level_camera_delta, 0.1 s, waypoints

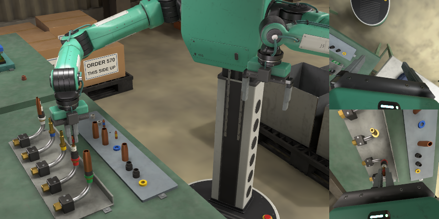R -302 715 1142, 0 100 0, 88 0 47, 9. L 286 553 1085, 0 100 0, 85 0 -52, 110. Base. Camera 884, 0 47 88, 100 1 0

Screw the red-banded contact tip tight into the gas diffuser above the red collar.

R499501500500485500510 L500500500500500500500 B500500500
